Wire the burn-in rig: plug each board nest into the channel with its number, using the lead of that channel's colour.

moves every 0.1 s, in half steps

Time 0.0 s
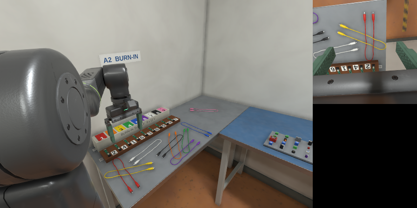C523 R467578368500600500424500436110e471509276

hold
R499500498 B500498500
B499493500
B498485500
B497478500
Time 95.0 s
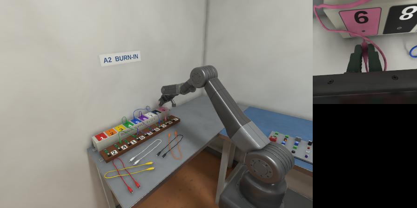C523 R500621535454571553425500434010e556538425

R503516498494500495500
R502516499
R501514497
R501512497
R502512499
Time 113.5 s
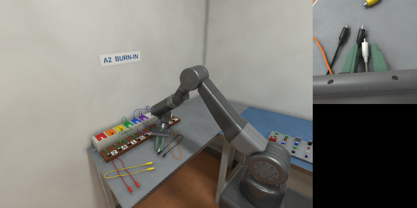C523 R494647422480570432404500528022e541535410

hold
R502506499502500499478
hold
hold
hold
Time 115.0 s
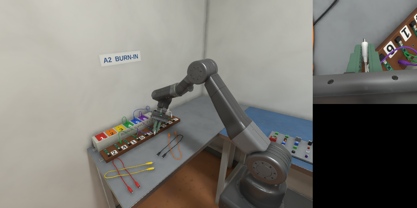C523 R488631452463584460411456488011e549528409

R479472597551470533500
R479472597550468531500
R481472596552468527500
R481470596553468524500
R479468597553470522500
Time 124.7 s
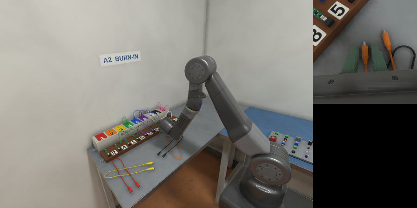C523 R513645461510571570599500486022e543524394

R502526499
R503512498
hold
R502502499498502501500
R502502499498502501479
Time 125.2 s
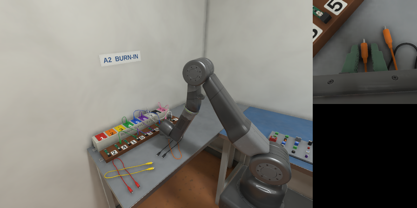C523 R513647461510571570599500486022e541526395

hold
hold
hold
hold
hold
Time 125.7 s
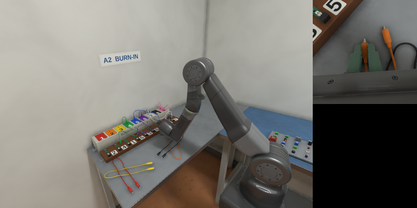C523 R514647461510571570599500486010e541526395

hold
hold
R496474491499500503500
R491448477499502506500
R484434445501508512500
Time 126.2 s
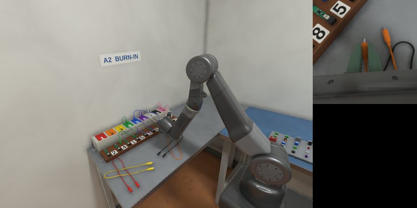C523 R512642459509571570599502485010e544522391

R474436416501514519500
R466444397500518524500
R466454390499518527500
R466458390499518527500
R466458390498518526500
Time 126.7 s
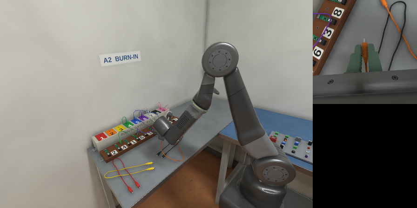C523 R503626429503573569591526469010e550512369

R464458391498518526500
R464458391496518527500
R464458391496518527500
R464458391495518525500
R463452392494518526500
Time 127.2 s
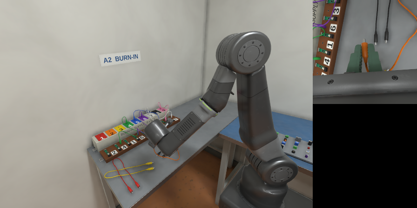C523 R493615399496574567576546454010e557507353

R462442398489518530500
R464430408483518531500
R464418418477518533500
R465404432470518535500
R465396442466516535500
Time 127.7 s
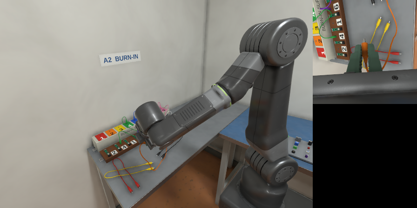C523 R483596377484582555553554435010e572502348

R467392448462516533500
R468392449461516531500
R469390451461516531500
R469390451458516531500
R465390456455518530500
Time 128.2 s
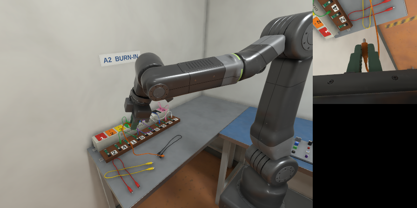C523 R474566363464589526526537411010e586499350

R461400468459522528500
R459450514470532523500
R457506561484538516500
R463548588498538508500
R473570596508534504500
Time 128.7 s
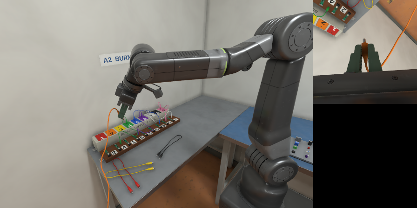C523 R462560373453586521490519402010e582500351

R479578597512532504500
R480580598515530504500
R480580598516530506500
R479580597515530507500
R477580593513530508500
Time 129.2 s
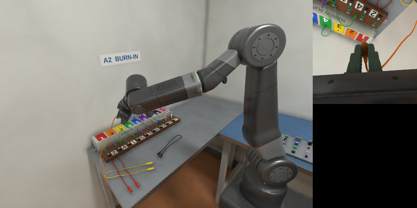C523 R456581399459580544461528412010e566503354

R469580589512528511500
R459582579507526514500
R447584568502524518500
R435586554496522519500
R427586542493520522500
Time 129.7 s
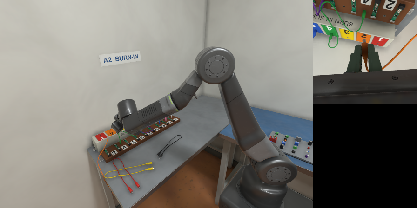C523 R441604418460573555437522425010e543515362

R420584533491518523500
R420584528489516522500
R428584525487514521500
R441582521491510518500
R462572512493506512500
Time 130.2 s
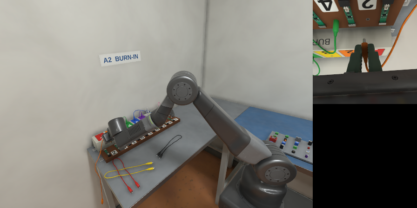C523 R423625425455571554426504433010e522533369

R481558504496502505500
R494532499499500503500
hold
hold
R503498501
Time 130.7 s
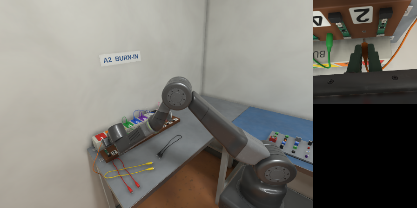C523 R420633425454571553425501434010e517538371

hold
hold
hold
hold
hold
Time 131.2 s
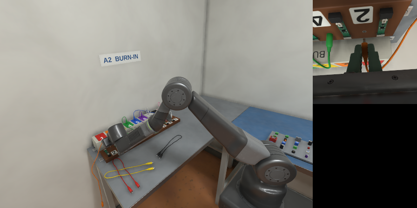C523 R420633425454571553425501434010e517539371

hold
hold
hold
hold
hold
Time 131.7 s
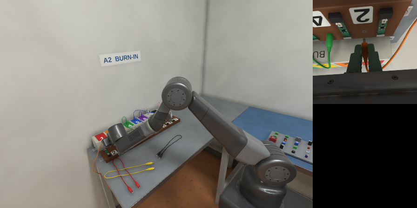C523 R420633425454571553425501434010e517539371

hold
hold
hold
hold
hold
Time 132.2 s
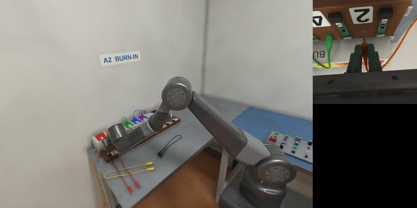C523 R420633425454571553425501434010e517539371

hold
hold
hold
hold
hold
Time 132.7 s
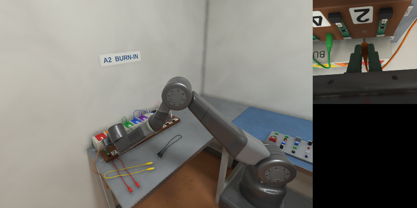C523 R420633425454571553425501434010e517539371

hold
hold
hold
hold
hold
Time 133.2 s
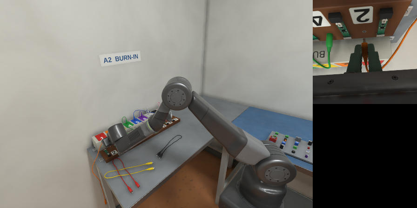C523 R420633425454571553425501434010e517539371

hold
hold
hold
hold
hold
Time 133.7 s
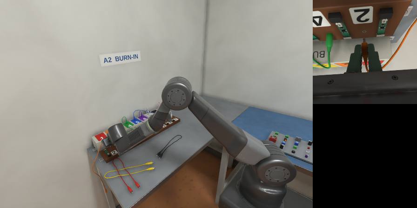C523 R420633425454571553425501434010e517539371

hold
R502506499
R502516499498500501500
R502518499
R503514501
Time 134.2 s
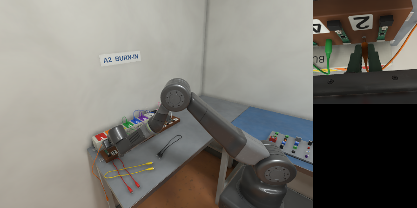C523 R420637425454571553425500434010e516540371

R503512501
R503510501
R503514501
R503520501
R504524499
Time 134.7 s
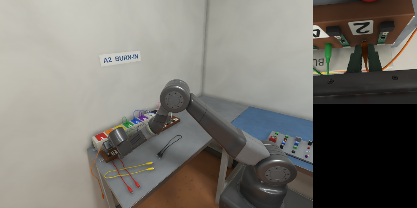C523 R420638425453570554425500434010e515541372

R503530501
hold
R503520501
R503512501496500498500
R504504499
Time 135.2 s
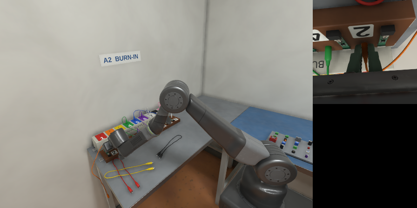C523 R420640425453570554425500434010e515542373

R504498499
R504496499
hold
R503494498
hold
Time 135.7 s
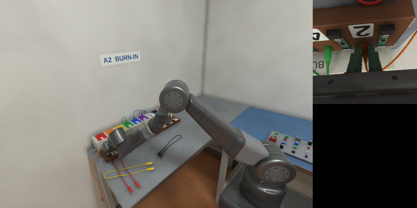C523 R420640425453571553425500434010e515542372

hold
hold
hold
hold
hold
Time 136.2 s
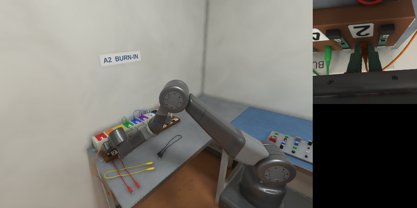C523 R420640425453571553425500434010e515542372

hold
hold
hold
hold
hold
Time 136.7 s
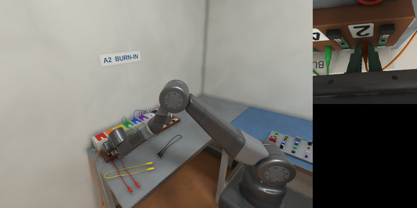C523 R420640425453571553425500434010e515542372

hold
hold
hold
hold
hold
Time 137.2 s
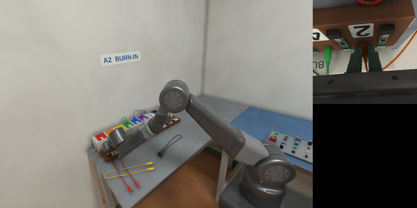C523 R420640425453571553425500434010e515542372

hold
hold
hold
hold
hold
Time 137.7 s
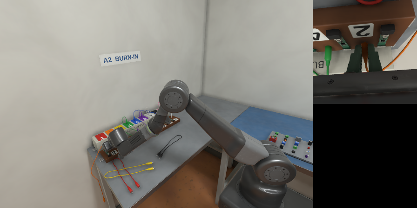C523 R420640425453571553425500434010e515542372

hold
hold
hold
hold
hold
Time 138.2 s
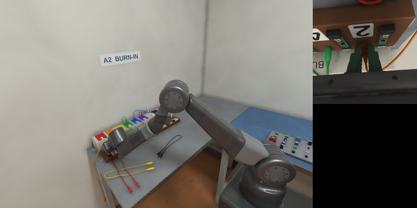C523 R420640425453571553425500434010e515542372

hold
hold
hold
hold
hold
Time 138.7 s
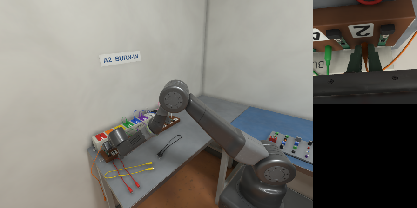C523 R420640425453571553425500434010e515542372

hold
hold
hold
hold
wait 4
R503478498
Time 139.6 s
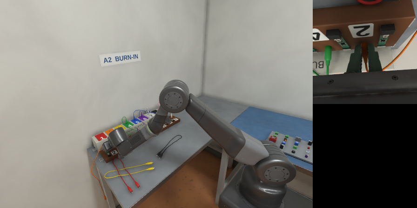C523 R420640425453571553425500434010e515542372

R504458499
R503428498
R507412495
R519426482
R534428465
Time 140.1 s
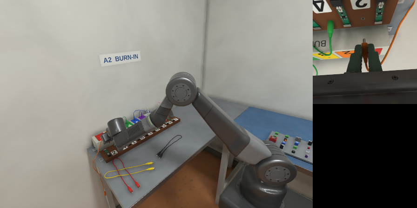C523 R421624424453571553425499434010e522533369

R555436446
R569448434
R572456429
R572458429
R572458429
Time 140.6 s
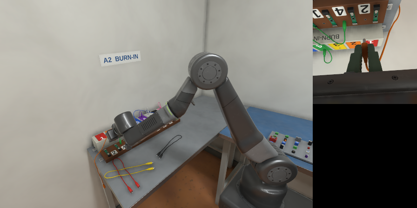C523 R438609406453571553425499434010e539517359

R572456429
R580458436
R585458451
R591464491
R593472533
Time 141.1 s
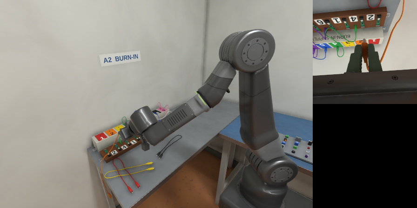C523 R460598393453571553425500434010e562505353

R587480567
R580486581
R576488586
R575488585
R575488585
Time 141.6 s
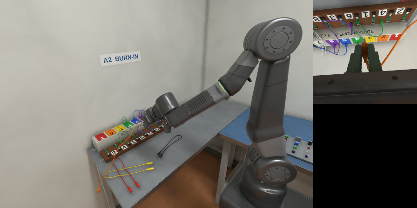C523 R482594414453571552425499434010e579500358

R575488585
R577492581
R580498574
R580502567
R581508561
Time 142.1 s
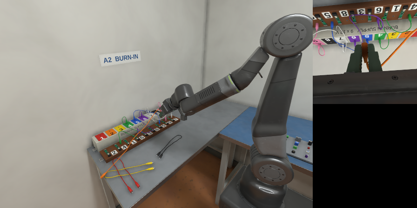C523 R501593433453571552425499434010e589499359

R582514556
R583516550
R580516547
R579518545
R579518545
